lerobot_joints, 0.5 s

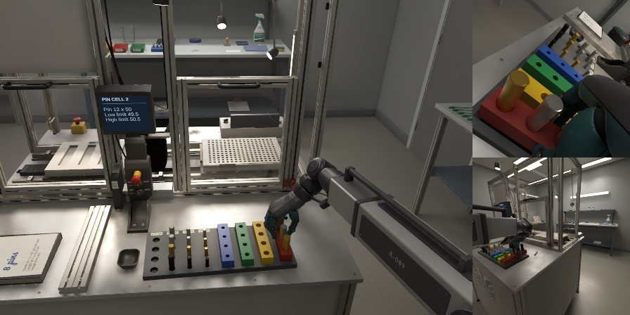R joints 55 85 110 37 -82 -84, 478 -415 950, -1 3 -100, 90 44 0, 29, tips 16 25 122, 21 69 123, 4 69 123, -12 69 120, -28 66 108. Torso joints 697. Base. Camera 345 495 1718, 26 -83 -49, -95 -31 2
{"j1.pos": 54.9, "j2.pos": 85.5, "j3.pos": 110.1, "j4.pos": 36.9, "j5.pos": -82.2, "j6.pos": -84.4, "grip.pos": 31, "thumb_x.pos": 15.6, "thumb_y.pos": 25.1, "thumb_z.pos": 122.0, "index_x.pos": 21.0, "index_y.pos": 69.4, "index_z.pos": 122.5, "middle_x.pos": 4.1, "middle_y.pos": 69.4, "middle_z.pos": 123.2, "ring_x.pos": -12.3, "ring_y.pos": 69.2, "ring_z.pos": 119.7, "little_x.pos": -27.5, "little_y.pos": 66.3, "little_z.pos": 107.6, "t1.pos": 697.2, "forward.pos": 0.0, "left.pos": 0.0, "turn_left.pos": 0.0}

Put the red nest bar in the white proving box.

{"j1.pos": 54.8, "j2.pos": 87.4, "j3.pos": 105.5, "j4.pos": 36.8, "j5.pos": -83.1, "j6.pos": -82.3, "grip.pos": 15, "thumb_x.pos": 16.6, "thumb_y.pos": 47.6, "thumb_z.pos": 114.0, "index_x.pos": 21.1, "index_y.pos": 57.4, "index_z.pos": 120.6, "middle_x.pos": 4.2, "middle_y.pos": 61.3, "middle_z.pos": 121.1, "ring_x.pos": -12.5, "ring_y.pos": 65.6, "ring_z.pos": 118.6, "little_x.pos": -27.5, "little_y.pos": 65.3, "little_z.pos": 107.6, "t1.pos": 697.6, "forward.pos": 0.1, "left.pos": 0.0, "turn_left.pos": 0.0}
